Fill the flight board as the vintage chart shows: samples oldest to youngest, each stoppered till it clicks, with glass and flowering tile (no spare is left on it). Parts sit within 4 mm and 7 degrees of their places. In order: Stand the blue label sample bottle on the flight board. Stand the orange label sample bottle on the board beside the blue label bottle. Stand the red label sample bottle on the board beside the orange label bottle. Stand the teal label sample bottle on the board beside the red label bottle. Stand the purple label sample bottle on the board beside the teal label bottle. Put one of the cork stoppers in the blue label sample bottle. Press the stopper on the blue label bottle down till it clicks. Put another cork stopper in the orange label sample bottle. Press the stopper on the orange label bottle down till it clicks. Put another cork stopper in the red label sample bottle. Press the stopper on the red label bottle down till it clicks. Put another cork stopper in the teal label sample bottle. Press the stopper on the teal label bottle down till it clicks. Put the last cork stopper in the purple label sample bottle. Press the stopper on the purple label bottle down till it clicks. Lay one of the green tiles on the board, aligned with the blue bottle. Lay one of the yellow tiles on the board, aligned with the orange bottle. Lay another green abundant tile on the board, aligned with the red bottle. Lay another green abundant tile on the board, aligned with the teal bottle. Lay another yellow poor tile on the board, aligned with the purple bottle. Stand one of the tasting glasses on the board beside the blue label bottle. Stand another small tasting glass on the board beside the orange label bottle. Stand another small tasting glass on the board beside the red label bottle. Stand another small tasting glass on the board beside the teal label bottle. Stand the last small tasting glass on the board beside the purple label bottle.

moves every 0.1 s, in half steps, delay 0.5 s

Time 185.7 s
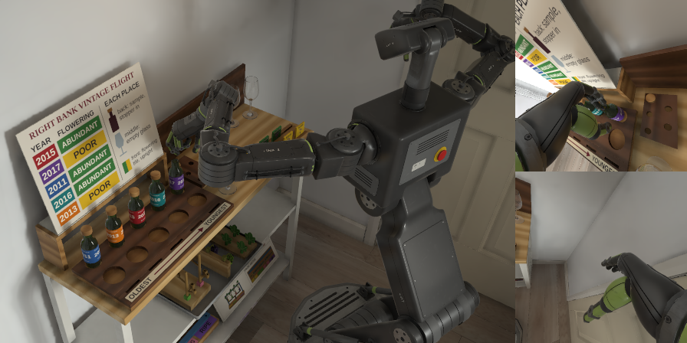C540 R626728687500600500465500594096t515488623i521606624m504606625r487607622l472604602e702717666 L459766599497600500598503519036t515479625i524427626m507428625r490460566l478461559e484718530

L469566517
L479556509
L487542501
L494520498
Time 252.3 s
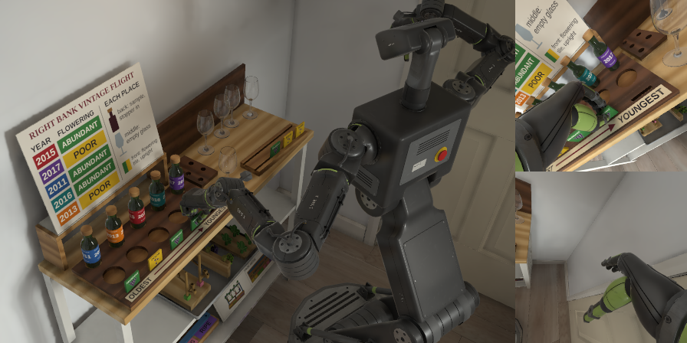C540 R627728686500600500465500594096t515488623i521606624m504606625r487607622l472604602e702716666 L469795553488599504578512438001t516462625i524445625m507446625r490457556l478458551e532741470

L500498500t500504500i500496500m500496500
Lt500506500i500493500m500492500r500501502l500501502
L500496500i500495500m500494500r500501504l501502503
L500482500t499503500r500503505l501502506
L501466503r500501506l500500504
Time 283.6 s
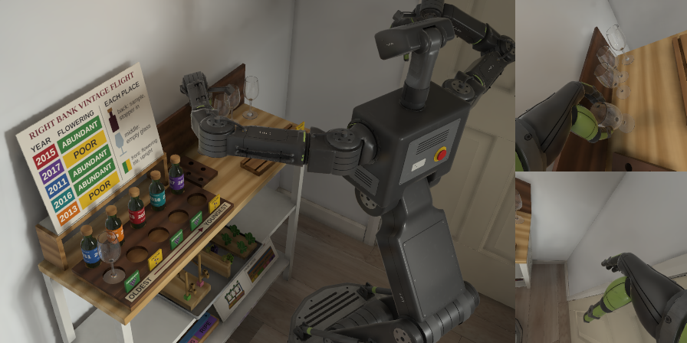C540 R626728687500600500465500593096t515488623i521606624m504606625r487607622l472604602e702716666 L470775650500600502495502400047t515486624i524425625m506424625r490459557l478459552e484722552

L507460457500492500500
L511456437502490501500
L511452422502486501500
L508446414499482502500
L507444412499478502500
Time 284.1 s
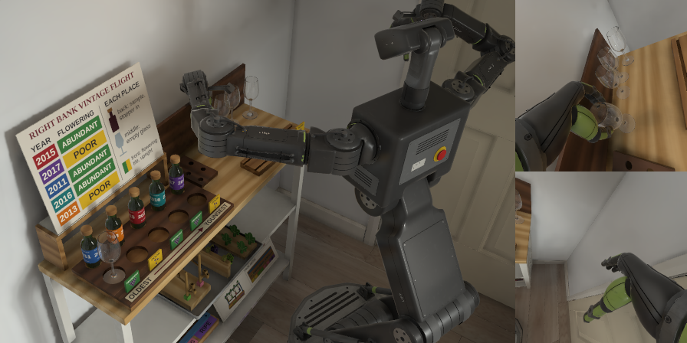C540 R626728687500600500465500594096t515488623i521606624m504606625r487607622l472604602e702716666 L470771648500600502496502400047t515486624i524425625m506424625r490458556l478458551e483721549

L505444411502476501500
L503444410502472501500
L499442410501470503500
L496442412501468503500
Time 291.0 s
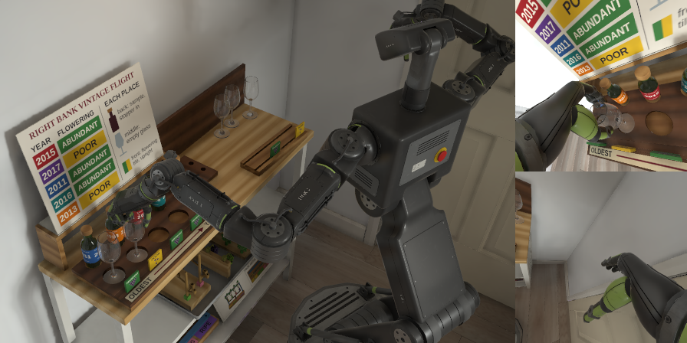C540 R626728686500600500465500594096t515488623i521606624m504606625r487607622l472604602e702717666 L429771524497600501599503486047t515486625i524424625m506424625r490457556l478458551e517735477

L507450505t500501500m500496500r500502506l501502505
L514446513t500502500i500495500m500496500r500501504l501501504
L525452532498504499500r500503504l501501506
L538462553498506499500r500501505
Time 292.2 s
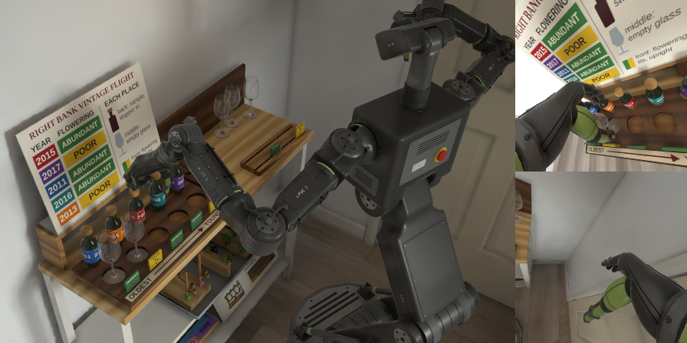C540 R626728686500600500465500594096t515488623i521606624m504606625r487607622l472604602e702716666 L443753545497600500597503477068t515495625i524412625m506412625r490460566l479461559e511732481

L549490599500524500500
L549492601501526498500
L547492600501526498500
L547492600500526500500
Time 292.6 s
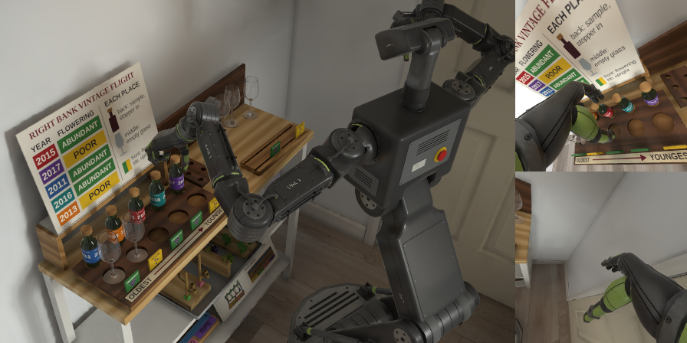C540 R626728686500600500465500594096t515488623i521606624m504606625r487607622l472604602e702716666 L454750566498600501593503463068t515495625i524412625m506412625r490460566l479461559e503727488

L543494598502526501500
L544496601503526499500e470468570
L545496599501526498500e474464576
L545496599500526500500
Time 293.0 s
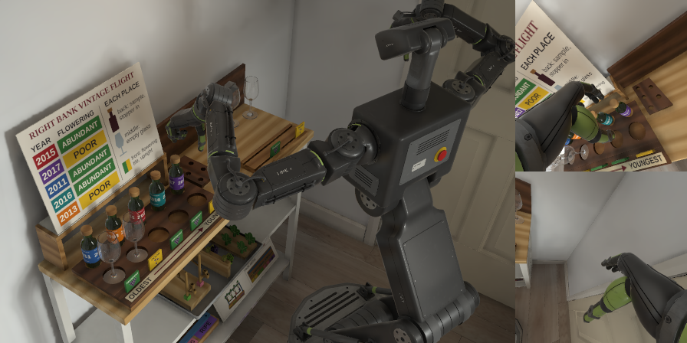C540 R626728686500600500465500594096t515488623i521606624m504606625r487607622l472604602e702716666 L465749588498600501584502446068t515495625i524412625m506412625r490460566l479461559e494721500

L543500598502526501500
L544500601502528501500
L541500600502528501500
L541502600502526501500
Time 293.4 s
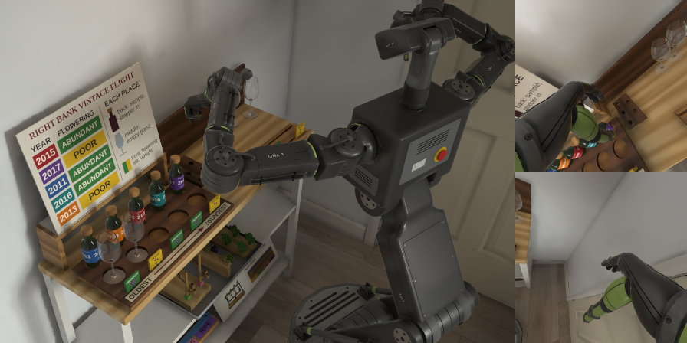C540 R626728687500600500465500594096t515488623i521606624m504606625r487607622l472604602e702716666 L474748610499600501572502430068t515495625i524412625m506412625r490460566l479461559e487714517

L541504598503524499500e503488590
L541504600503524499500e509486591
L538506601502524501500
L538508601500524500500
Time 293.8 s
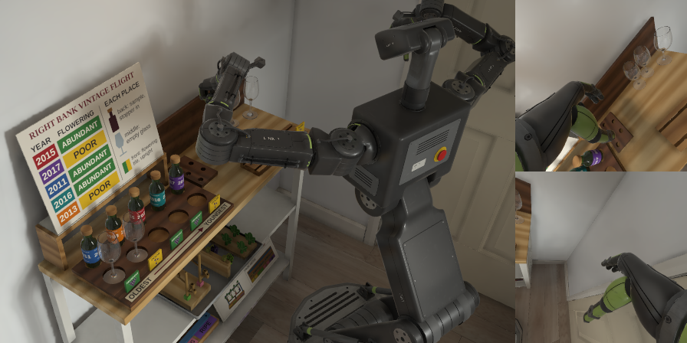C540 R626728687500600500465500594096t515488623i521606624m504606625r487607622l472604602e702716666 L484749633499600501556501417068t515495625i524412625m506412625r490460566l479461559e484710536

L536508600502522501500
L536510600502520501500
L534512599502518501500
L532514600502516501500
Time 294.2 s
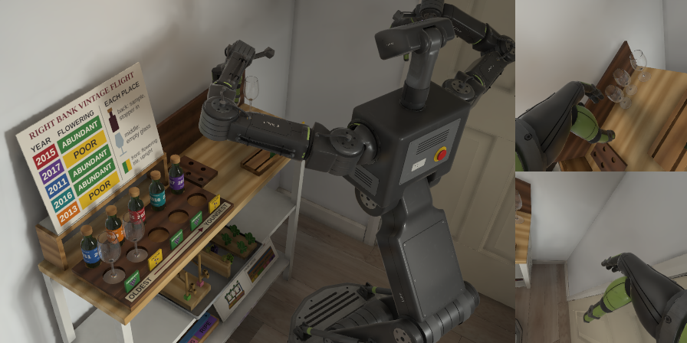C540 R626728687500600500465500594096t515488623i521606624m504606625r487607622l472604602e702716666 L492750655499600501540501408068t515495625i524412625m506412625r490460566l479461559e486708556

L528518599502514501500e560516595
L526520598502514501500e571520593
L520522587502510501500e576526586
L514524571502508501500
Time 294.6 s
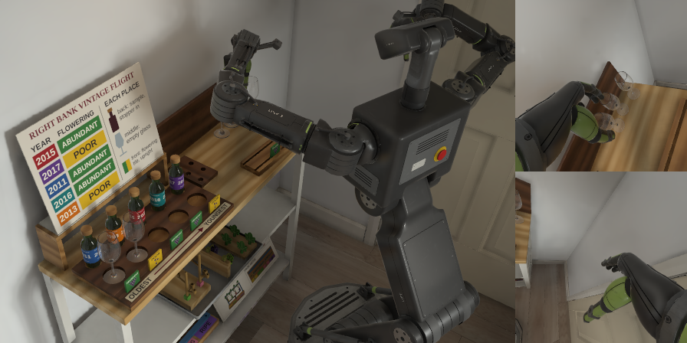C540 R627728687500600500465500594096t515488623i521606624m504606625r487607622l472604602e702716666 L501753678500600501524501403068t515495625i524412625m506412625r490460566l479461559e493710578

L504528547
L498528525
L494516508
L496504498502500501500
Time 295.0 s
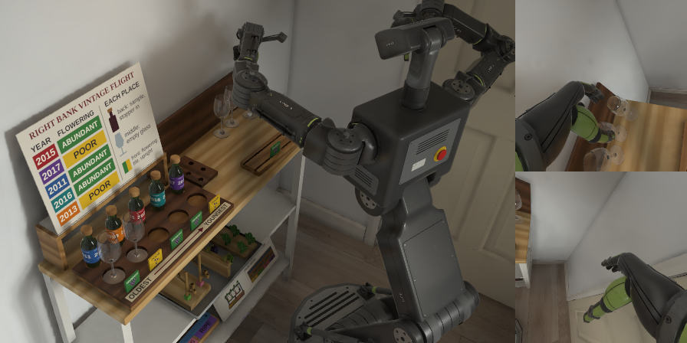C540 R627728687500600500465500594096t515488623i521606624m504606625r487607622l472604602e702716666 L507758699500600501514501401068t515495625i524412625m506412625r490460566l479461559e508714598

hold
hold
hold
hold
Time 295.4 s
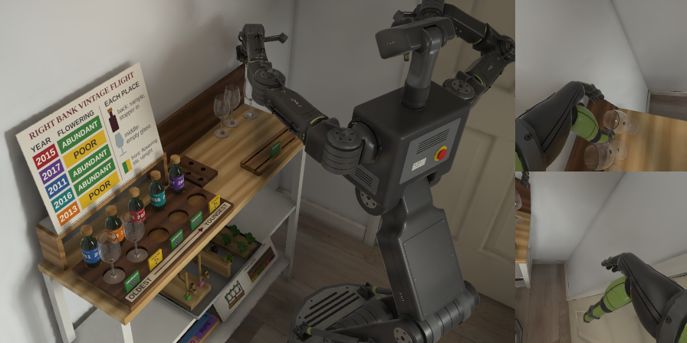C540 R627729687500600500465500594096t515488623i521606624m504606625r487607622l472604602e702716666 L508763707500600501512501401068t515495625i524412625m506412625r490460566l479461559e518719607

L500496496
L499496493
hold
hold
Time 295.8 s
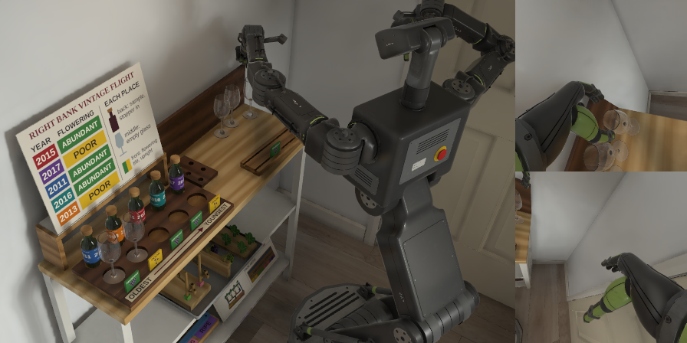C540 R627728687500600500465500593096t515488623i521606624m504606625r487607622l472604602e702716666 L508763707500600501512501401068t515495625i524412625m506412625r490460566l479461559e518719607

hold
hold
L503506493
L505518487
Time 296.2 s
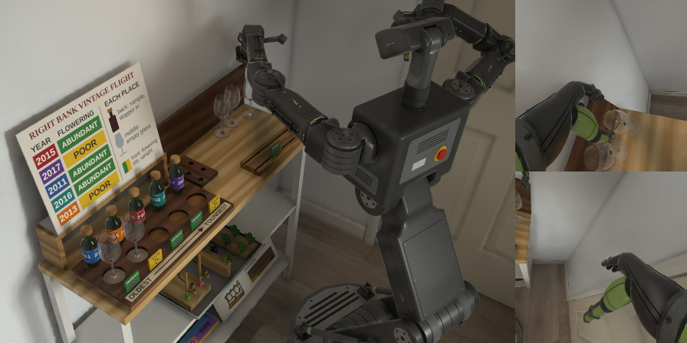C540 R627728687500600500465500594096t515488623i521606624m504606625r487607622l472604602e702716666 L507763707500600501512501401068t515495625i524412625m506412625r490460566l479461559e517719606

L503532488
L501538492t500497500i500505500m500505500
L500538496
L500532496t500497500i500505500m500505500
L502520496t500497500i500505500m500505500
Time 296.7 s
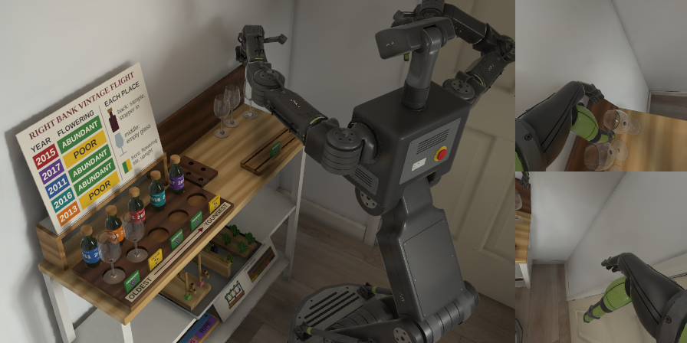C540 R627728687500600500465500593096t515488623i521606624m504606625r487607622l472604602e702716666 L508764706500600501512501401068t515495625i524412625m506412625r490460566l479461559e516720605

L500508496t500497500i500505500m500505500
L500502496t500497500i500505500m500505500
L500500496t500496500i500505500m500505500
Li500505500m500506500
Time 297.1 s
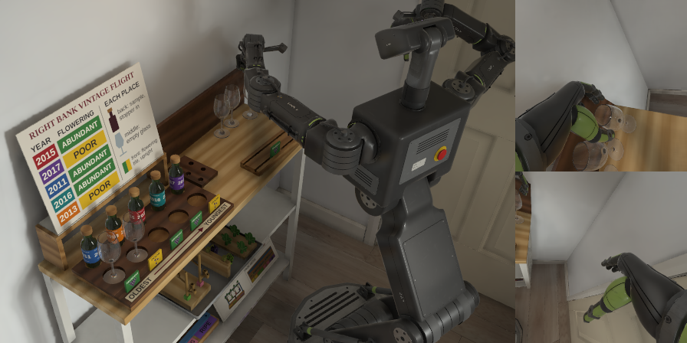C540 R627728687500600500465500593096t515488623i521606624m504606625r487607622l472604602e702716666 L508773706500600501512501401061t515492625i524416625m506416626r490460566l479461559e515724604

Lt500496500i500505500m500502500
Lt500500499i500501500
Lt500495500i500501500m500503499
Lt501490499i499504499m500505498r500500497l500500497
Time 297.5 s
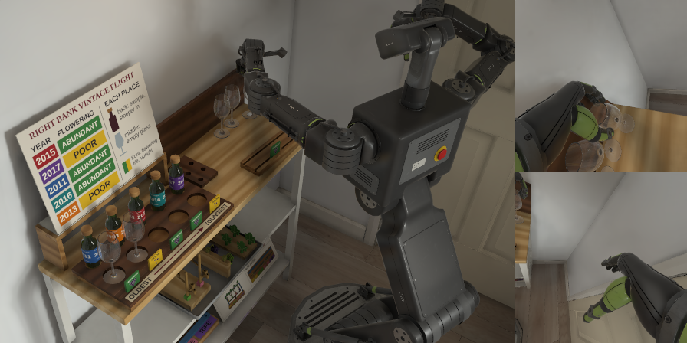C540 R627728687500600500465500594096t515488623i521606624m504606625r487607622l472604602e702716666 L508775706500600501512501401052t515489625i524422625m506422626r490460566l479461559e515725604

Lt501487499i499505499m500506498l501500497
Lr500500497
Lt500487499i500507499m500507499r500500497l501499498
L500494496l501500498
L502482494r500500497l500500498
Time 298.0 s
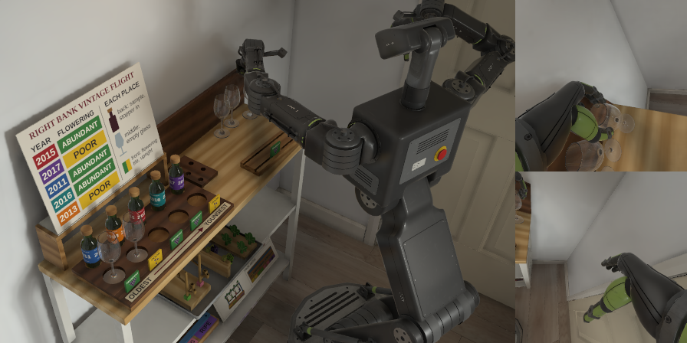C540 R627728687500600500465500594096t515488623i521606624m504606625r487607622l472604602e702716666 L508775706500600501512501401049t515488625i524425626m506424626r490460566l479461559e515725604

L507464490i499506499r500500497l500500498
L509444480e481462483
L511430470502498501500r500499497l500499498
L507416457
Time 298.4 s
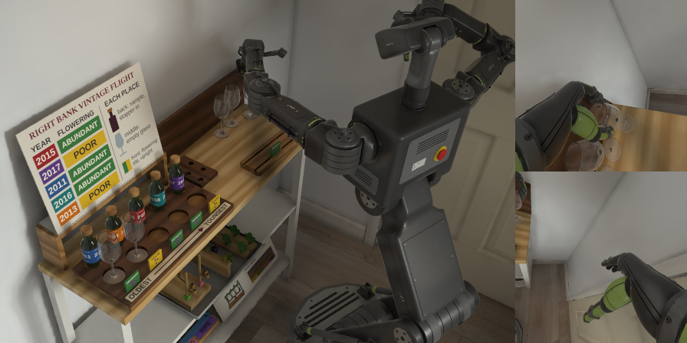C540 R627728687500600500465500593096t515488623i521606624m504606625r487607622l472604602e702716666 L508775705500600501512501401047t515487625i524426625m506425625r490460562l479460556e515725604

L506408450500496500500
L502410444r500499499l500499499
L500424439498494499500
L494448426498492499500e464462441
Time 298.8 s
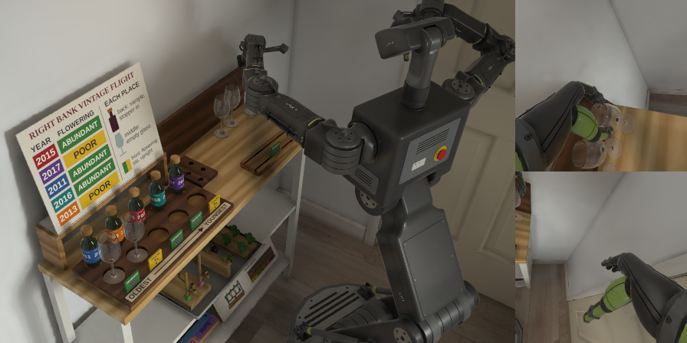C540 R627729687500600500465500594096t515488623i521606624m504606625r487607622l472604602e702716666 L509767703499600502513502401047t515487625i524426625m506425626r490460559l479460553e510718600

L491468414500490500500r499498499
L485488401500486500500
L482500393499484502500
L479506391499482502500
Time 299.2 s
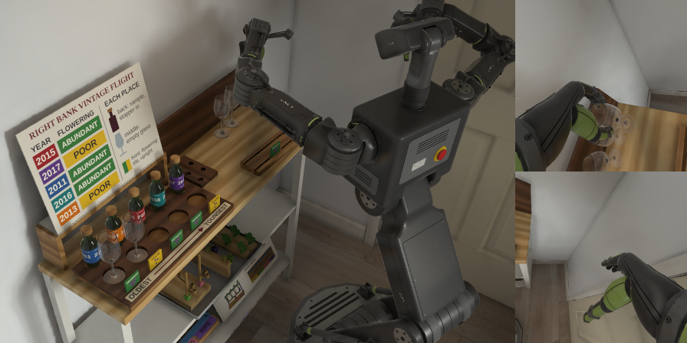C540 R627728687500600500464500593096t515488623i521606624m504606625r487607622l472604602e702716666 L510749692499600502515502401047t515487625i524426625m506425626r490459557l478459552e502708590

L476508392499482502500
L472508391501480503500e474500407
L472508392501478503500
L470508392499478502500
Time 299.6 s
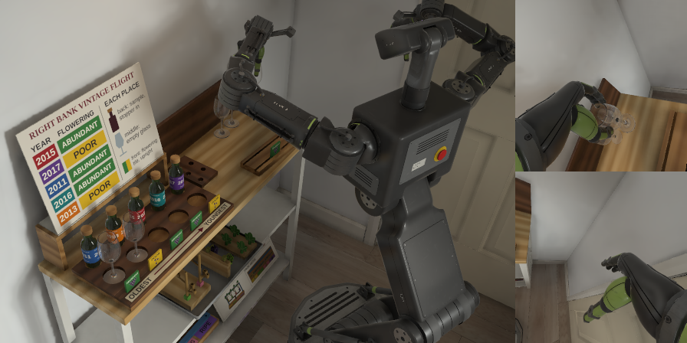C540 R627728687500600500465500593096t515488623i521606624m504606625r487607622l472604602e702716666 L508743673498600502525503403047t515487625i524426625m506425626r490457556l478458551e492704572

L467510393498476504500
L466508396498476504500
L464508396499476502500
L462508395499476502500
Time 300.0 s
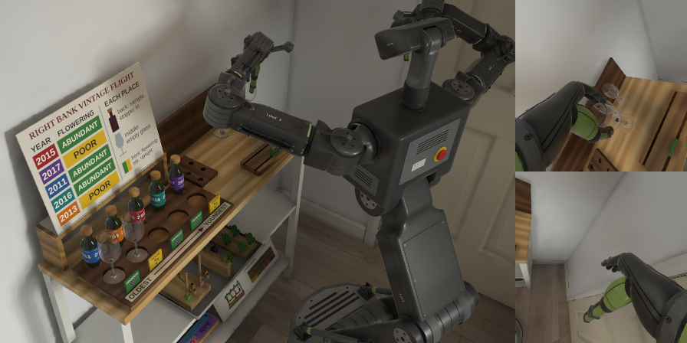C540 R626728687500600500464500593096t515488623i521606624m504606625r487607622l472604602e702716666 L503745650495600503538505408047t515487625i524426625m506425626r490457556l478458551e486704551

L462508395498476504500
L460506399498476504500
L458506400500476504500
L458508400500476504500
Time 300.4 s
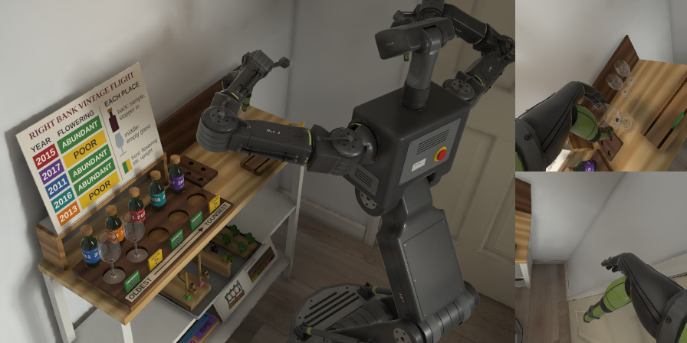C540 R626728687500600500465500593096t515488623i521606624m504606625r487607622l472604602e702716666 L495748628492600503554507416047t515487625i524426625m506425626r490457556l478458551e485709531

L457508402498476504500
L453508400499478502500
L452508402501480503500e555542426
L452508404500480504500e557546433
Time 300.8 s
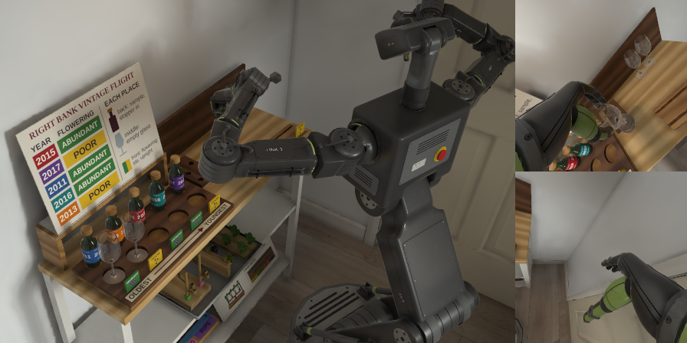C540 R626728687500600500465500593096t515488623i521606624m504606625r487607622l472604602e702716666 L486750606490599502568508427047t515487625i524426625m506425626r490457556l478458551e490716510

L449508405498480504500e555546441
L446508408499482502500
L442512411499484502500
L443516415501486503500
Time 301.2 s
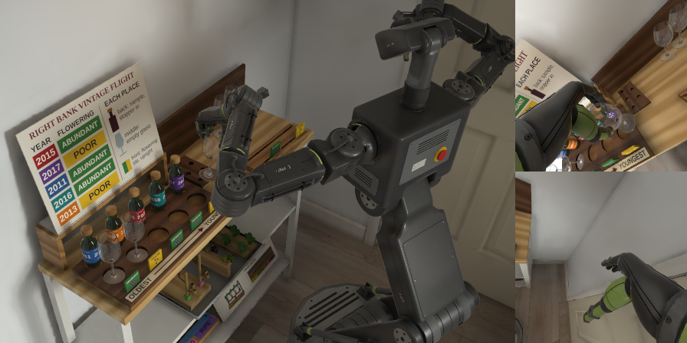C540 R626728687500600500465500593096t515488623i521606624m504606625r487607622l472604602e702716666 L476752584487599501579510440047t515487625i524426625m506425626r490457556l478458551e500725492

L441522419501488503500e544524473
L444526433499490502500e531522483
L449528450499494502500
L457526469499496502500
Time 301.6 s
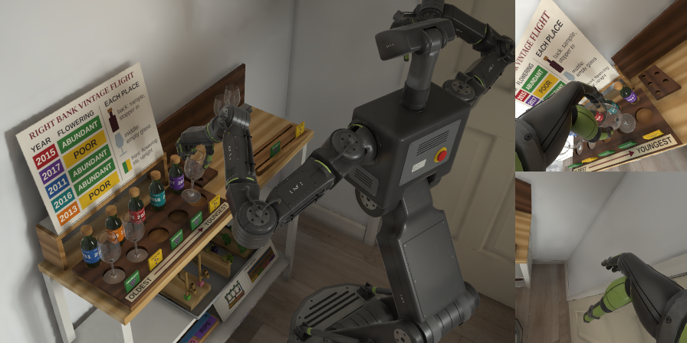C540 R626728686500600500465500593096t515488623i521606624m504606625r487607622l472604602e702717666 L464754563485599499587512452047t515487625i524426625m506425626r490457556l478458551e512734480

L466522483
L483518495
L496518498
L502510501
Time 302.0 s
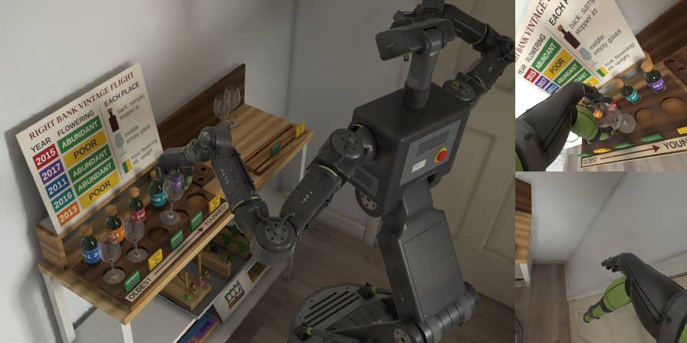C540 R626728686500600500465500593096t515488623i521606624m504606625r487607622l472604602e702716666 L452759547485599498590513459047t515487625i524426625m506425626r490457556l478458551e520738476

hold
hold
hold
hold
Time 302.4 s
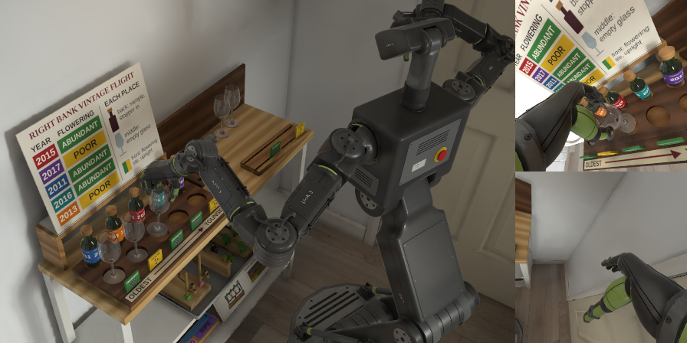C540 R626728686500600500465500594096t515488623i521606624m504606625r487607622l472604602e702716666 L445765544484599498591513460047t515487625i524426625m506425626r490457556l478458551e520737475

L501498503
L502498505
hold
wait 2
Lt502487498
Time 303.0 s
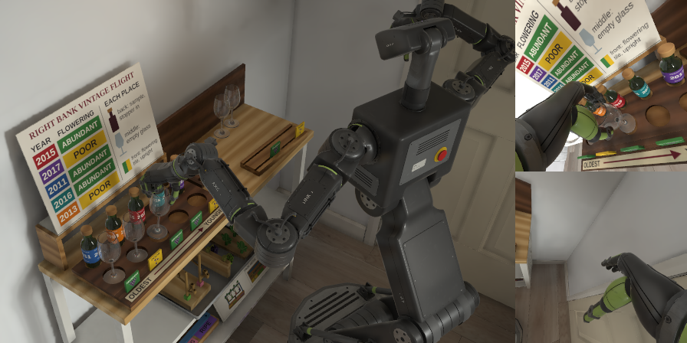C540 R626728686500600500465500594096t515488623i521606624m504606625r487607622l472604602e702716666 L445766544484599498591514460047t515487625i524426625m506425626r490457556l478458551e520737475

L500500500499498502500
L501504498497498501500
L503504499497500501500
L500504500
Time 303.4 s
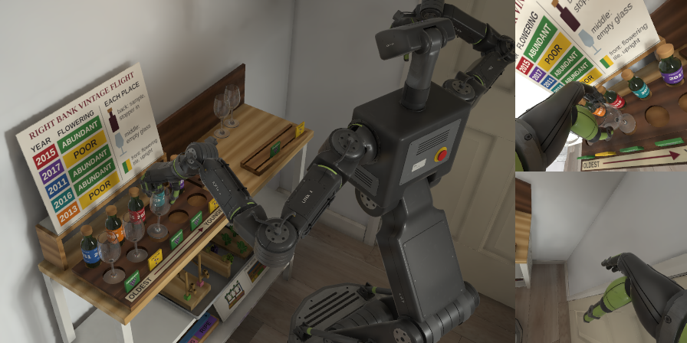C540 R626728686500600500465500593096t515488623i521606624m504606625r487607622l472604602e702716666 L446766545484599498591514460047t515487625i524426625m506425626r490457556l478458551e520737475

L500506500t499487499
L504504502
L508502501
L512500503
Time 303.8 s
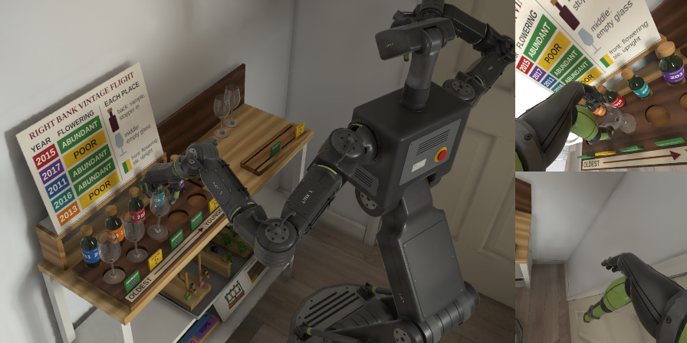C540 R626728686500600500465500593096t515488623i521606624m504606625r487607622l472604602e702716666 L446767544483599496591514461047t516487624i524426625m506425626r490457556l478458551e520737475

L510502502
L506502502
L500504500499500497500e497506503
L494504498500500494500
